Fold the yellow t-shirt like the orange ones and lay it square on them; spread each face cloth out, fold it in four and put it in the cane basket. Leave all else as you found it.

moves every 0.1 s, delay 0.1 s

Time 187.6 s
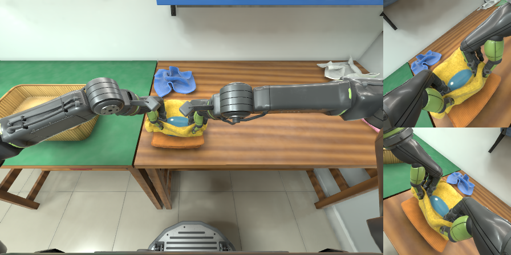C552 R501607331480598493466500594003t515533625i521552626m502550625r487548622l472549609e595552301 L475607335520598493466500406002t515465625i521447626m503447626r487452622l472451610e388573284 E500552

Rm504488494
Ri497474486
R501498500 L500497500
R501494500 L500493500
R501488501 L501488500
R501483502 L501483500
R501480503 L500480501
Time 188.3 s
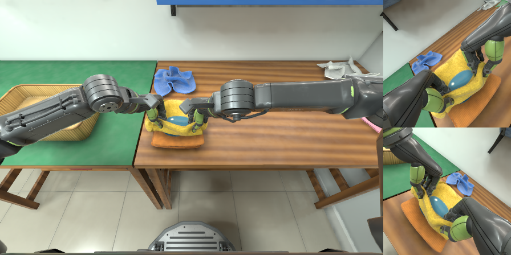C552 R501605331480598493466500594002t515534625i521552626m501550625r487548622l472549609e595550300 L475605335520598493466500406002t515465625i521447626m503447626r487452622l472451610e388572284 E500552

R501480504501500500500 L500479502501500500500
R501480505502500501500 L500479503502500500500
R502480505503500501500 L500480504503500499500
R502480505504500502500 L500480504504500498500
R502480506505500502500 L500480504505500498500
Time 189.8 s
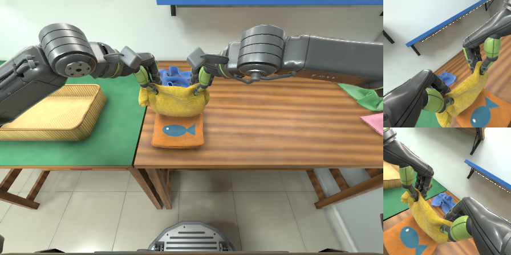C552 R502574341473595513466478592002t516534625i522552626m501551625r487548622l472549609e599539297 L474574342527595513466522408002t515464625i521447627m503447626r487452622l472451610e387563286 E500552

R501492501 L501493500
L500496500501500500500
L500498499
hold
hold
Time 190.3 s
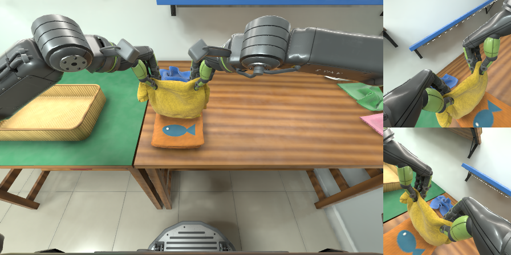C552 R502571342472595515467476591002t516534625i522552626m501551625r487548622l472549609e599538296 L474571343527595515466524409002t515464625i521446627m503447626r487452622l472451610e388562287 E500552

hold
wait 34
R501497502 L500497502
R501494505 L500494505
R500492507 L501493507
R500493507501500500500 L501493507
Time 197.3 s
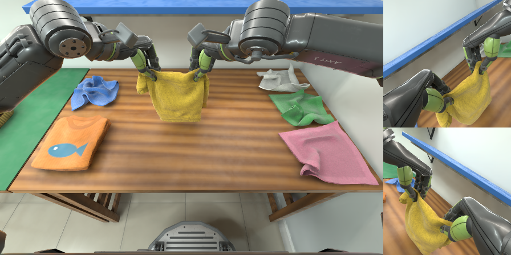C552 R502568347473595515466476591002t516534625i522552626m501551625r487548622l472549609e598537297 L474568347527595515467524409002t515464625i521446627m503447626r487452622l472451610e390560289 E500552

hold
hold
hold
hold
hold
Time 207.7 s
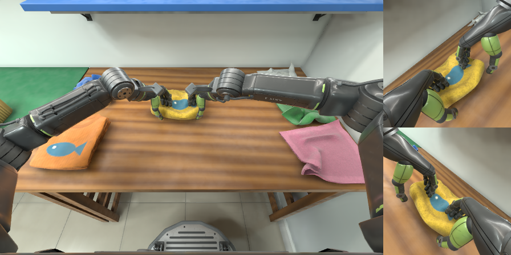C552 R502614357479598497466496594056t515511624i521582625m504582625r487583622l472584609e590557303 L474613356521598496466503406055t515488624i521418625m504418625r487418621l472416609e395578289 E500552

R502499496 L499499496
R502499496 L500499496
R502499497 L500499497
R501499497 L499499497
R501499496 L499499496
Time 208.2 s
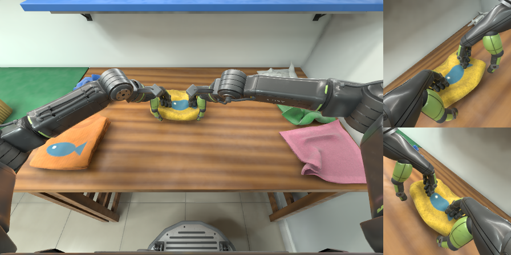C552 R503613355479598497466496594056t515511624i521582625m504582625r487583622l472584609e591557302 L474613355521598496466503406055t515488624i521418625m504418625r487418621l472416609e395578288 E500552

R501499496 L499499496
R502499497 L499499496
R501499497 L499499497
R501499496 L500499497
R501499496 L500499496
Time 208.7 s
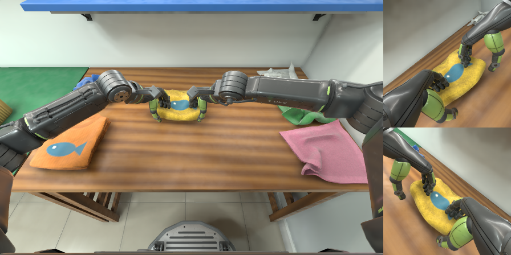C552 R504613354479598497466496594056t515511624i521582625m504582625r487583622l472584609e592557302 L473613354521598496466503406055t515488624i521418625m504418625r487418621l472416609e393578287 E500552

R501499496 L499499496
R501499496 L499499496
hold
hold
R501499499
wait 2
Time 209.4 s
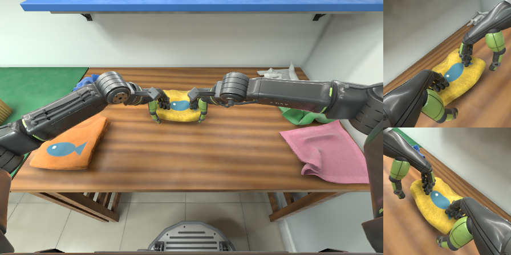C552 R504614353479598497466496594056t515511624i521582625m504582625r487583622l472584609e593557301 L473614352521598496466503406055t515488624i521418625m504418625r487418621l472416609e393578286 E500552

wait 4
R500492499 L500492499
R500485499 L500485499
R500478500 L500478500
R501475500 L501475500
R501476501 L501476501
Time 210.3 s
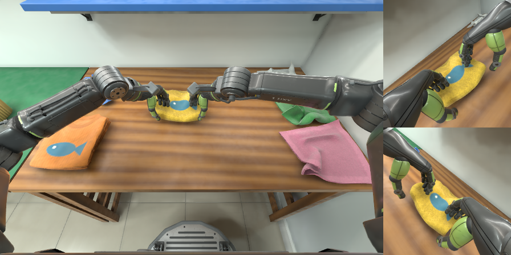C552 R504608353479598496466496594056t515511624i521582625m504582625r487583622l472584609e594554301 L472608352521598496466503406055t515488624i521418625m504418625r487418621l472416609e393576287 E500552

R501482502 L500482503
R501487506501500500500 L499487507501500500500
R502490511502500501500 L499491510503500499500
R503493516504500502500 L498492516505500499500
R505494521505500502500 L497493521505500498500
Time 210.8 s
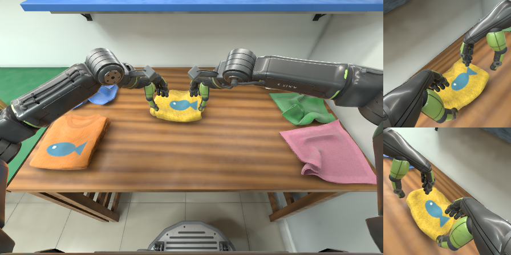C552 R504599356479598498466495594056t515511624i521582625m504582625r487583622l472584609e593550301 L472600356521598498466505406055t515488624i521418625m504418625r487418621l472416609e394572289 E500552

R506496523506500502500 L497495523506500498500
R505497522506500502500 L497497521506500498500
R504498517505500502500 L498498517505500498500e502499502
R503498512 L499498512504500499500
R502499506502500501500 L499499506
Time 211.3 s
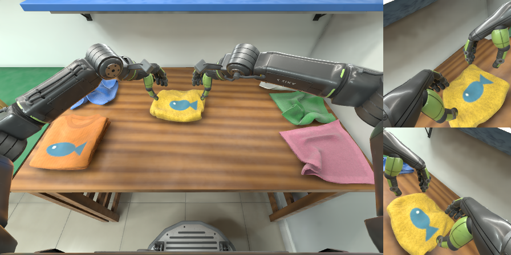C552 R507598368475597507466485593056t515511624i521582625m504582625r487583622l472584609e593552301 L471598368525597507466515407055t515488624i521418625m504418625r487418621l472416609e395572291 E500552

hold
hold
hold
hold
R500500504498501499500 L501500505499498500500
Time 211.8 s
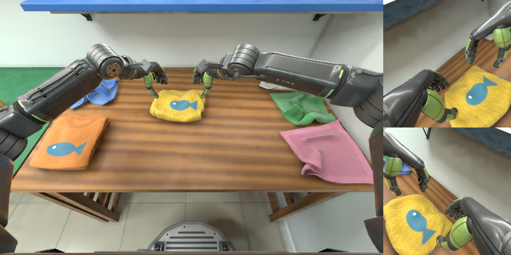C552 R507598370474596509466483593056t515511624i521582625m504582625r487583622l472584609e593552301 L470598370525596509466517407055t515488624i521418625m504418625r487418621l472416609e396572291 E500552

R500502511496503498500 L502501511497496501500
R500504519495505496500 L503503518494495503500
R501505523494507496500 L504505523493494504500
R500504522493507496500 L504505522493493504500
R500503519494505497500 L503503519494494503500
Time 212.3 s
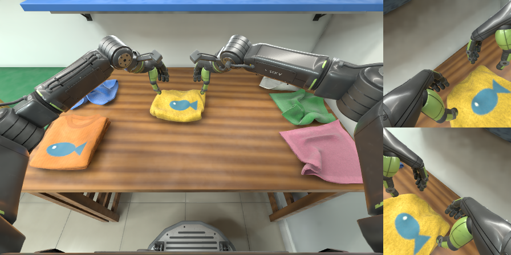C552 R507600378480598501474493596056t515511624i521582625m504582625r487583622l472584609e586551305 L472600378520598502474507404055t515488624i521418625m504418625r487418621l472416609e403571297 E500552

R500501514496504498500 L502501514496496502500
R501501509497503498500 L502501509498497502500
L501500504499498501500
hold
hold
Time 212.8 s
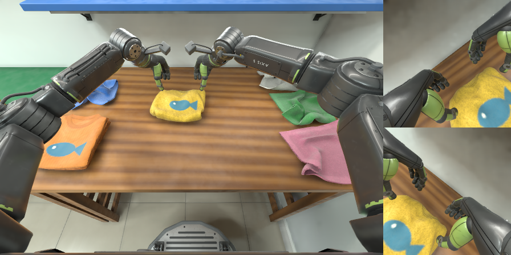C552 R507602384483599496478501598056t515511624i521582625m504582625r487583622l472584609e577551308 L472602384518598496480500402055t515488624i521418625m504418625r487418621l472416609e412568302 E500552

R500499499
R500499500 L500500499
R500502501 L501502500
R499505502 L502506502
R499509503 L503510503
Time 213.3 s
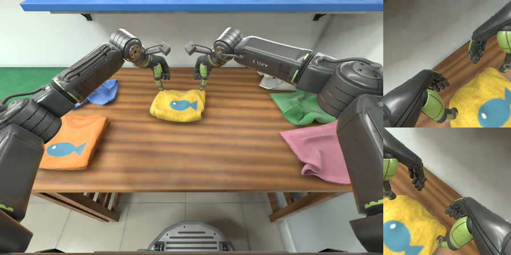C552 R507602384483599496478500598056t515511624i521582625m504582625r487583622l472584609e576551308 L472602384518598497480500402055t515488624i521418625m504418625r487418621l472416609e412569302 E500552

R499513504 L503512503
R500514502 L502513502
R500514500 L501514500
R500512499 L500511499
R500511499 L500509499
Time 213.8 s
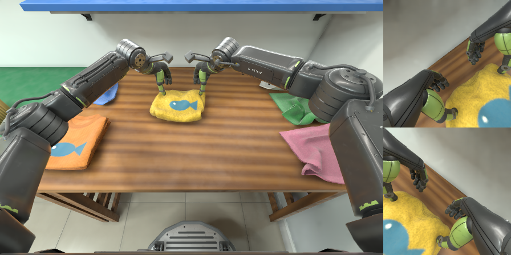C552 R507610386483599496478501598056t515511624i521582625m504582625r487583622l472584609e574555309 L473610386518598497480500402055t515488624i521418625m504418625r487418621l472416609e414572302 E500552

R501508499 L500507499
R500506499 L501505499
hold
R500500498
hold
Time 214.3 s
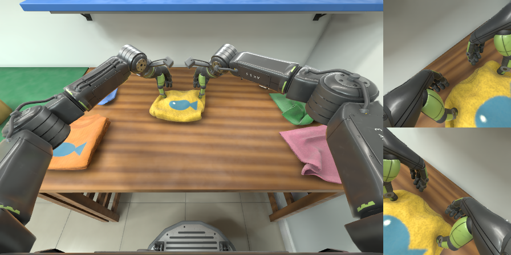C552 R507614386483599496478500598056t515511624i521582625m504582625r487583622l472584609e574557309 L473613386518598497480500402055t515488624i521418625m504418625r487418621l472416609e414574302 E500552

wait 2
Rt500505500i500495500m500495500r500495500l500494500 L500499499t500495500i500505500m500505500r500505500l500505500
hold
Rt500505500i500495500r500495500l500494500 L500499498t500495500i500505500m500505500r500505500l500505500
Rt500504500i500495500m500496500r500495500l500494500 Lt500496500i500505500m500505500r500505500l500505500
Rt500504500i500495500m500496500r500495500l500494500 Lt500496500i500505500m500505500r500505500l500505500
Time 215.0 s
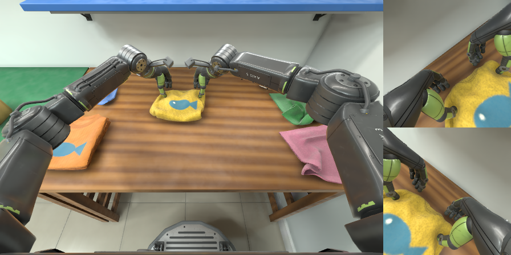C552 R507614386483599496478500598047t515516624i521577625m504578625r487578622l472578609e574557309 L473613385518598497480500402046t515484624i521423625m504422625r487422621l472421609e414574302 E500552

Rt500504500i500495500m500496500r500495500l500494500 Lt500496500i500505500m500505500r500505500l500505500
R501499498t500504500i500495500m500496500r500494500l500494500 Lt500496500i500505500m500505500r500505500l500505500
Rt500504500i500495500m500496501r500494500l501495500 Lt500496500i500505500m500505500r500504500l500505500
Rt500504500i500495500m500496501r500494500l501495500 Lt500496500i500505500m500505500r500504500l500505500
Rt500505500i500495500m500495500r500494500l500495500 Lt500496500i500505500m500505500r500504500l500505500
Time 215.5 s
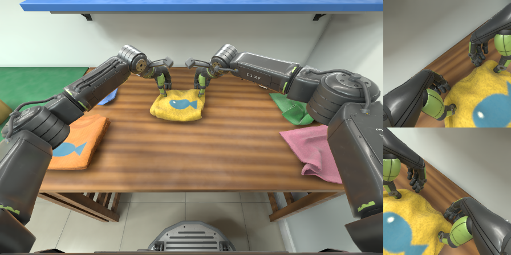C552 R507614386483599496478500598034t515521624i521570625m504572625r487569622l472569609e574557309 L473613385518598497480500402033t515479624i521431625m504430625r487430621l472429609e414574302 E500552

Rt500505500i500495500m500494500r500494500l500495500 Lt500495500i500505500m500505500r500504500l500505500
Rt500505500i500495500m500494500r500494500l500495500 Lt500495500i500505500m500505500r500504500l500505500
Rt500505500i500495500m500495500r500494500l500495500 Lt500495500i500505500m500505500r500504500l500505500
Rt500505500i500495500m500494500r500494500l500495500 Lt500495500i500505500m500505500r500504500l500505500
Rt500505500i500495500m500494500r500494500l500495500 Lt500495500i500505500m500505500r500504500l500505500
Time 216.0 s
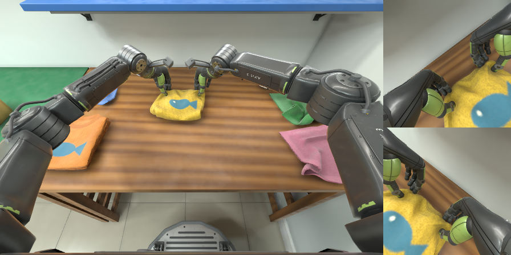C552 R507614386483599496478500598020t515528625i521562626m504563626r487560622l472561609e574557309 L473613385518598497480500402019t515473625i521439625m504438625r487436621l472437609e414574302 E500552

Rt500506500i500494500m500494500r500494500l500495500 Lt500495500i500505500m500505500r500504500l501505500
Rt500506500i500494500m500494500r500494500l500495500 Lt500494500i500505500m500505500r500504500l501505500
Rt500506500i500494500m500494500r500494499l500495500 Lt500494500i500506500m500505500r500504500l500505500
Rt500506499i500493499m500494499r500494499l500495500 Lt500494500i500506500m500506500r500504500l500505500
Rt500507499i500493498m500494499l501496500 Lt500494500i500506499m500506500r500505500l500505500
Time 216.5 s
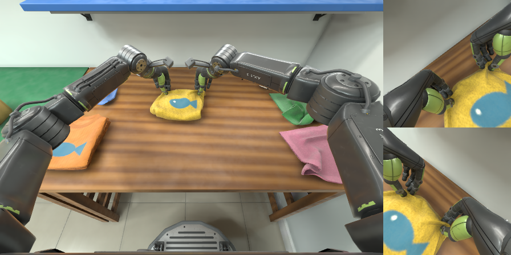C552 R507614386483599496478500598004t515535625i521554626m504555626r487551622l472553609e574557309 L473613385518598497480500402004t515465625i521446626m504446626r487442621l473444609e414574302 E500552

Rt500508499i500493498m500494499 Lt500493499i500506498m500506499r500505500l500505500
Rt500504499i500498499m500499499 Lt499492499r500505500
Rt501520493i498489496m500495497l500499500 Lt500493499i500503499m500501499r500506500
Rt504536483i497481491m501490494 Lt502480492i499510496m500505497r500505500
Rt506544475i497474487m501487493 Lt504465483i498519492m501509495
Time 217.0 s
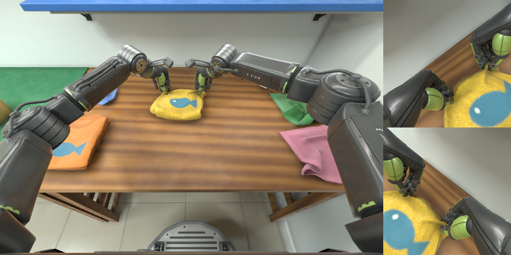C552 R507614386483599496478500598000t515537625i521552626m504551626r487547621l473549609e574557309 L473613385518598497480500402000t515462626i521449626m504451626r487450622l472451609e414574302 E500552

Lt506457474i497525488m501513493
hold
Lt506460476i498524488
L500499498t506460476
R500499498
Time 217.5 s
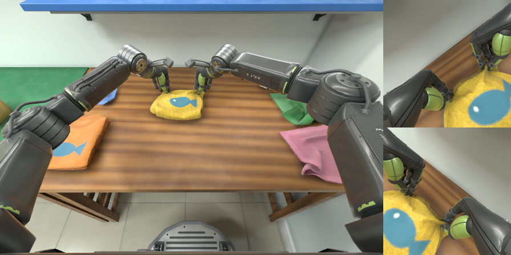C552 R507614386483599496478500598000t516538625i522552626m508551626r487547621l472549609e574557309 L473613385518598497480500402000t515458624i521450625m506450626r487453622l472451609e414574302 E500552

R500499497 L499499498
hold
R501498498 L500499497
R501498498
R501499498 L500499498
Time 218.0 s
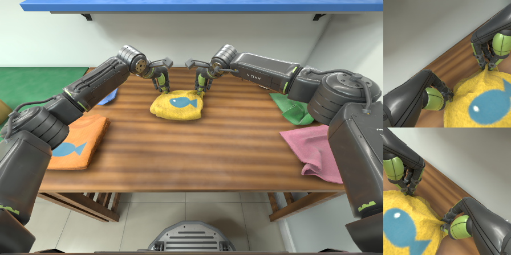C552 R507614385483599496478500598000t516538625i522552626m508551626r487547621l472549609e575557309 L473613385518598497480500402000t515458624i521450625m506450626r487453621l472451609e413574301 E500552

R501499498 L500498498
R501499497
L500499498
L500499497
R500499498
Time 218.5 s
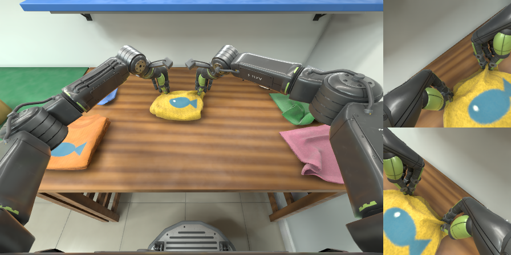C552 R507614384483599496478500598000t516538625i522552626m508551626r487547621l472549609e576557308 L473613384518598497480500402000t515458624i521450625m506450626r487453621l472451609e413574301 E500552

R500499497 L500499498
L500499498
R501499498
L500499498
hold
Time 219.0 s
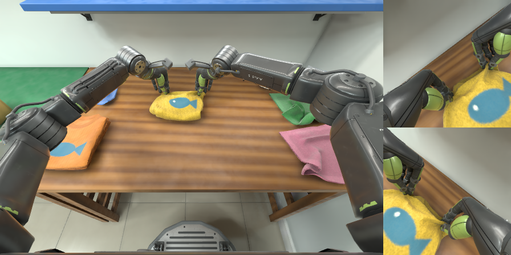C552 R507614384483599496478500598000t516538625i522552626m508551626r487547621l472549609e576557308 L473613384518598497480500402000t515458624i521450625m506450626r487453621l472451609e412574301 E500552

hold
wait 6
R500495498501500500500 L501496498501500500500
R500492497503500501500 L501492497502500500500
R500488496504500501500 L501488497504500499500
R500485496505500501500 L501486496505500499500e493495498
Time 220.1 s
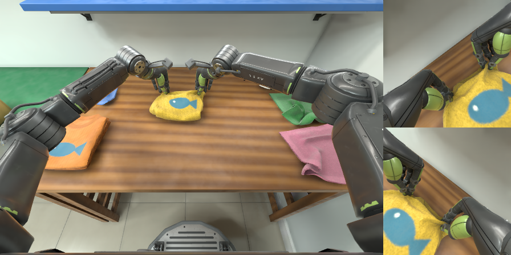C552 R507612383483599498478498598000t516538625i522552626m508551626r487547621l472549609e577556308 L473612383518598498480502402000t515458624i521450625m506450626r487453621l472451609e412574301 E500552

R500484496505500501500 L500486496505500499500
R500484496505500501500 L500485496505500499500
R500486496504500501500 L500486496504500499500
R500487496504500501500 L501488497504500499500
R500490497503500501500 L501491498
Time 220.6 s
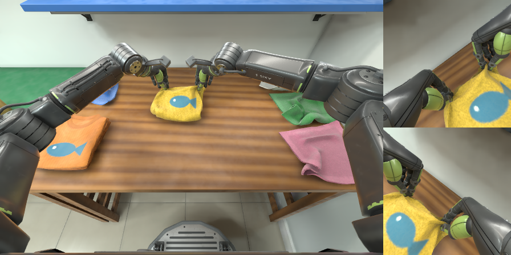C552 R507605382481598507479489597000t516538625i522552626m508551626r487547621l472549609e581554307 L473605382520598507480511403000t515458624i521450625m506450626r487453621l472451609e407573299 E500552

R501493498502500501500 L501494498502500500500
hold
L500498499
hold
hold
hold
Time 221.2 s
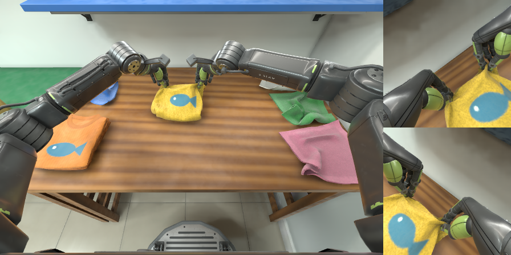C552 R507602382480598510479486597000t516538625i522552626m508551626r487547621l472549609e583553306 L473602382520597510480514403000t515458624i521450625m506450626r487453621l472451609e406572298 E500552

hold
R500494495502500500500 L500494495502500500500
R500488490504500501500 L500489491504500499500
R500483486506501502500 L500483486505501499500
R501480482506501502500 L500480482506501499500
R500480480505500501500 L501479480505500499500
